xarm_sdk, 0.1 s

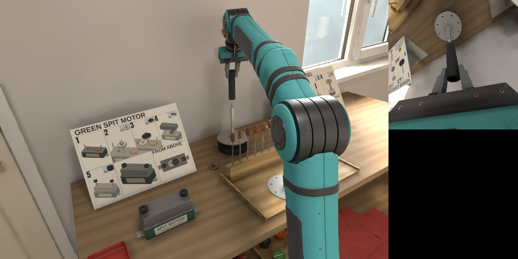R 819 -184 359, 36 -9 -93, 24 97 0, 27. Base. Camera -115 295 651, 85 -27 -46, -34 -94 -8
arm.set_servo_cartesian([819.0, -184.4, 359.0, 179.9, 21.9, 165.9])
arm.set_gripper_position(207)
base.move(0.0, 0.0, 0.0)

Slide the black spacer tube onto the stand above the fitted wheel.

arm.set_servo_cartesian([821.0, -185.2, 353.3, 179.9, 22.1, 165.9])
arm.set_gripper_position(1)
base.move(0.0, 0.1, 0.0)
